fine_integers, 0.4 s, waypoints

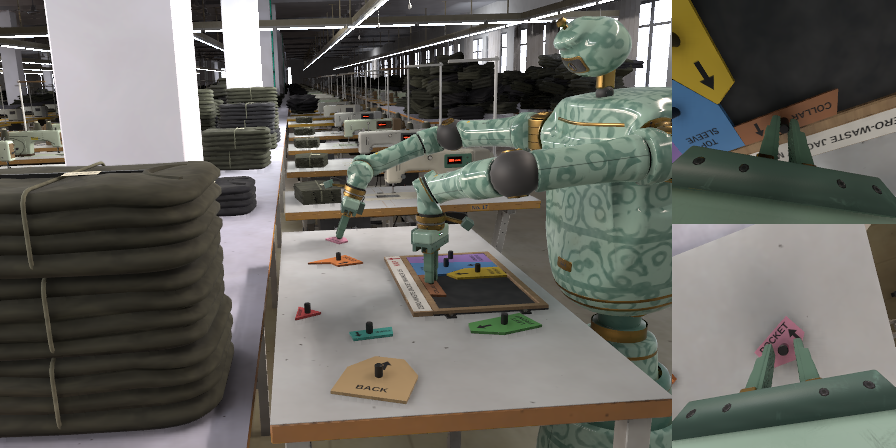R 573 -586 22, 34 -6 -94, -18 -98 0, 28. L 451 -80 25, 0 0 -100, 66 75 0, 13. Base. Camera 924 1279 491, -17 -96 -23, -98 19 -3
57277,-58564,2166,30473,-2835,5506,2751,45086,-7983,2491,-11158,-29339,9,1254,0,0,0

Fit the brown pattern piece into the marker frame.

57337,-58551,2120,30466,-2838,5505,86,45132,-8000,2421,-11155,-29332,1,2754,3,-1,1
